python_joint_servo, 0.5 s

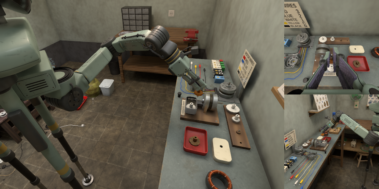R joints -34 102 64 115 -84 -71 140, 697 -305 179, 48 -54 -69, -75 -66 0, 7. Torso joints 570. Base. Camera 243 -603 524, 41 67 -62, 84 -55 -4
arm.servo_j([-0.587, 1.787, 1.124, 2.009, -1.464, -1.235, 2.445])
arm.gripper.move(0.007)
torso.move(0.570)
base.move(0.000, 0.000, 0.000)

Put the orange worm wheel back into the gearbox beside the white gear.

arm.servo_j([-0.683, 1.682, 1.206, 2.105, -1.376, -1.173, 2.470])
arm.gripper.move(0.000)
